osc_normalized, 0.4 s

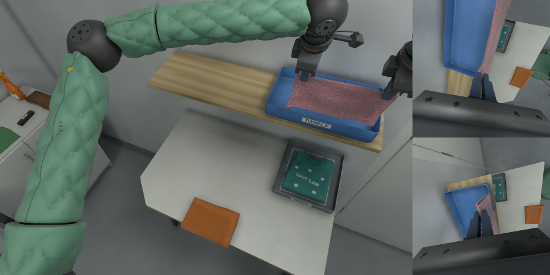R 818 -280 608, 27 0 -96, -96 0 -27, 4. L 815 -76 611, 28 0 -96, -96 0 -28, 4. Base. Camera 210 -90 1072, 53 31 -79, 42 -90 -7

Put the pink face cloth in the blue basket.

[0.551, 0.001, -0.071, 0.003, -0.052, 0.002, 1.00, 0.550, -0.003, -0.072, 0.012, -0.049, -0.002, 1.00, 0.000, 0.000, 0.000]
